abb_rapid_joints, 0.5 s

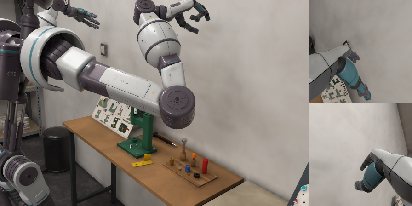R joints 42 73 9 141 14 -104 65, 506 -531 719, 66 -47 -59, 30 -56 78, 29, tips 21 24 153, 22 92 154, 9 54 93. L joints 61 43 -3 106 61 -85 103, 756 336 644, 48 -84 -27, -71 -55 44, 119, tips 21 14 152, 30 -130 154, 6 -130 154. Torso joints 548. Base. Camera -735 -1159 837, 78 53 -33, 57 -82 5
T_ROB_R: MoveAbsJ [41.9,72.8,9.1,141.1,13.6,-104.1,65.4], vmax, fine, tool0;
T_ROB_R: g_MoveTo 29.1;
T_ROB_R: Set_thumb [21.4,23.6,153.0];
T_ROB_R: Set_index [21.7,92.0,154.4];
T_ROB_R: Set_middle [9.0,54.2,92.8];
T_ROB_L: MoveAbsJ [60.6,43.0,-3.1,106.4,60.7,-85.2,103.5], vmax, fine, tool0;
T_ROB_L: g_MoveTo 119.0;
T_ROB_L: Set_thumb [21.4,13.5,151.9];
T_ROB_L: Set_index [29.9,-129.6,153.6];
T_ROB_L: Set_middle [5.8,-130.1,154.5];
Set_torso [548.0];
Set_base [0.0,0.0,0.0];

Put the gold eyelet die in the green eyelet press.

T_ROB_R: MoveAbsJ [51.0,77.6,-12.0,142.2,3.8,-101.2,49.9], vmax, fine, tool0;
T_ROB_R: g_MoveTo 29.0;
T_ROB_R: Set_thumb [21.6,23.5,153.1];
T_ROB_R: Set_index [21.6,92.5,154.5];
T_ROB_R: Set_middle [8.7,54.3,92.2];
T_ROB_L: MoveAbsJ [60.3,43.0,-3.1,106.3,60.6,-85.1,103.4], vmax, fine, tool0;
T_ROB_L: Set_thumb [21.3,13.5,151.9];
Set_torso [549.2];
Set_base [-0.2,0.2,0.0];
